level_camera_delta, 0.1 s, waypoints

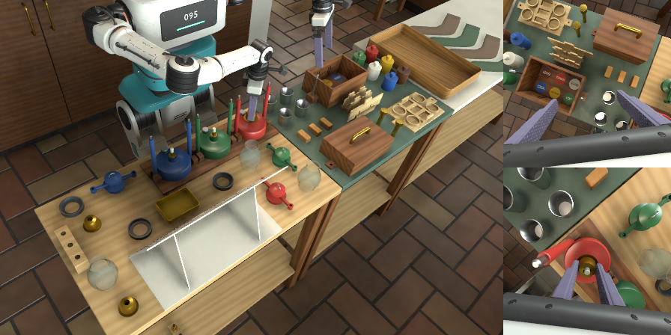R 98 979 1092, 0 100 0, -14 0 -99, 37. L 348 830 1272, 24 97 -9, -36 0 -93, 128. Base. Camera 1059, 8 76 65, 100 -10 0

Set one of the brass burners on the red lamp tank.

R500502499500606500495 L500500500 B500500500
